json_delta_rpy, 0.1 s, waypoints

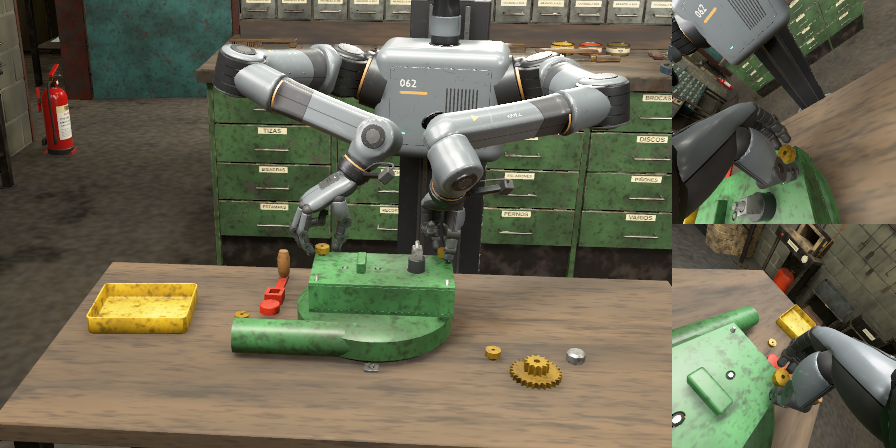R 537 -168 136, -1 0 -100, 37 -93 0, 32, tips 17 22 124, 26 71 124, 6 71 124, -13 40 67. L 510 54 137, 0 0 -100, 95 30 0, 32, tips 17 -22 124, 26 -71 124, 6 -71 124, -13 -40 67. Base. Camera 1935 142 763, -91 -18 -38, -20 98 0

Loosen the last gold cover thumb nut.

{"right": {"position": {"x": -0.4, "y": 0.3, "z": 0.5}, "rotation": {"roll": -0.4, "pitch": 0.0, "yaw": 0.2}, "grip": 0.14, "thumb": {"thumb_x": 0.0, "thumb_y": 12.3, "thumb_z": 0.0}, "index": {"index_x": -1.0, "index_y": -9.6, "index_z": 0.3}, "middle": {"middle_x": 0.0, "middle_y": -12.0, "middle_z": 0.0}, "ring": {"ring_x": -0.3, "ring_y": 0.6, "ring_z": -1.0}}, "left": {"position": {"x": 0.2, "y": -1.0, "z": 1.1}, "rotation": {"roll": 0.3, "pitch": 0.5, "yaw": 0.1}, "grip": 0.14, "thumb": {"thumb_x": 0.0, "thumb_y": -12.2, "thumb_z": 0.0}, "index": {"index_x": -1.0, "index_y": 11.0, "index_z": 0.0}, "middle": {"middle_x": 0.0, "middle_y": 11.0, "middle_z": 0.0}, "ring": {"ring_x": 0.0, "ring_y": -0.2, "ring_z": -0.8}}, "base": {"forward": 0.1, "left": 0.0, "turn_left": 0.0}}
